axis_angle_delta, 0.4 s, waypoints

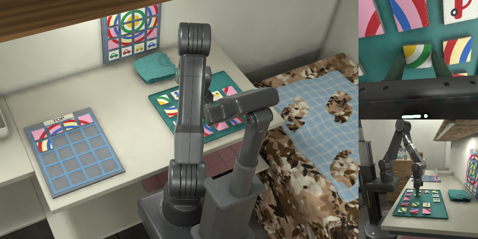R 430 -266 21, 0 0 -100, 5 100 0, 50. Base. Camera -678 526 1473, 57 -37 -74, -47 -88 7

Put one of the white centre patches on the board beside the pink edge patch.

position: 0.2 0.9 2.5; gripper: 4.7
base: 0.0 0.0 0.0
